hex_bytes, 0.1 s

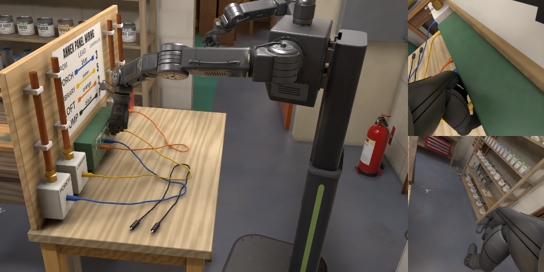R 46 492 1707, -9 99 -8, -64 0 77, 12, tips 14 22 90, 14 57 92, 5 36 62, -8 33 56, -18 33 50. L -293 678 1268, -7 95 31, 6 -31 95, 2, tips 13 -29 90, 15 -49 92, 5 -37 53, -8 -36 47, -18 -35 43. Base. Camera 735, 2 47 88, 100 -4 0

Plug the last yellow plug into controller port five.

802804802800800800D898008008008008008008008008008008008008008008007FD8047DA7F47E97EEF907F380D8017FF7E5801800800800800800800800800800800800800
